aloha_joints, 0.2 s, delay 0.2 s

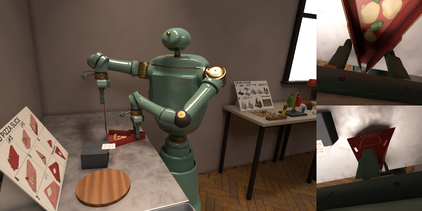R joints 113 54 -95 113 -117 114 62, 451 -249 237, 0 0 -100, -65 -76 0, 0. L joints 58 -11 -81 92 98 -133 -78, 310 -129 32, 0 0 -100, -65 -76 0, 62. Torso joints 299. Base. Camera 1150 513 506, -83 -49 -27, -52 86 3
[1.013, -0.189, -1.412, 1.599, 1.714, -2.322, -1.362, 0.57, 1.972, 0.947, -1.656, 1.967, -2.048, 1.984, 1.077, 0.00, 0.299, 0.000, 0.000, 0.000]

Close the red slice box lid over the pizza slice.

[1.011, -0.299, -1.324, 1.363, 1.600, -2.264, -1.559, 0.56, 1.978, 0.942, -1.692, 1.806, -2.056, 1.979, 0.920, 0.00, 0.299, 0.000, 0.000, 0.000]
